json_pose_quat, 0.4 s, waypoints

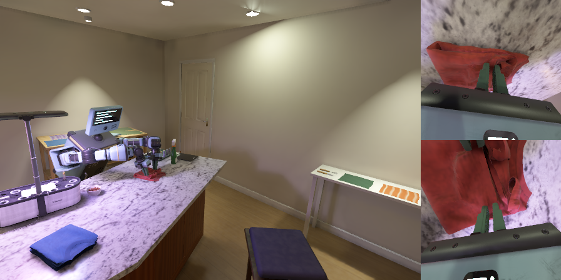R 659 -54 38, 17 23 -96, 98 0 17, 9. L 657 62 44, 17 -31 -93, 98 1 17, 9. Base. Camera 1607 -1334 727, -32 92 -25, 94 34 5
{"right": {"position": [0.659, -0.054, 0.038], "rotation": [0.022, -0.693, -0.706, -0.144], "gripper": 0.009}, "left": {"position": [0.657, 0.062, 0.044], "rotation": [0.173, 0.703, 0.688, -0.051], "gripper": 0.009}, "base": [0.000, 0.000, 0.000]}

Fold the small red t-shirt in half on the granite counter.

{"right": {"position": [0.674, -0.055, 0.032], "rotation": [0.022, -0.693, -0.706, -0.143]}, "left": {"position": [0.671, 0.063, 0.040], "rotation": [0.174, 0.702, 0.689, -0.049], "gripper": 0.005}}
